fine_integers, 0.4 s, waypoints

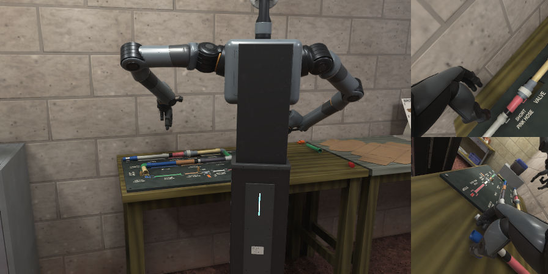R 398 -110 34, -1 0 -100, -44 90 0, 44, tips 17 17 123, 26 77 125, 6 77 124, -13 40 66. L 385 455 185, 0 1 -100, -99 -14 0, 56, tips 16 -11 123, 27 -83 124, 6 -83 124, -13 -40 67. Base. Camera -1373 76 543, 97 10 -23, 10 -99 0
39812,-11028,3380,7060,-30554,34,4394,1711,1673,12315,2632,7735,12459,560,7698,12431,-1310,4006,6635,38532,45469,18475,-23630,20563,146,5602,1644,-1084,12313,2689,-8334,12423,560,-8339,12430,-1309,-4007,6667,0,0,0

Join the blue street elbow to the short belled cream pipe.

39799,-10979,2062,7052,-30556,47,3159,1713,2078,12316,2601,6906,12458,560,6868,12432,-1336,4070,6562,38551,45554,18416,-23636,20567,144,5639,1633,-1073,12311,2732,-8326,12427,560,-8369,12434,-1311,-4006,6677,-25,0,0
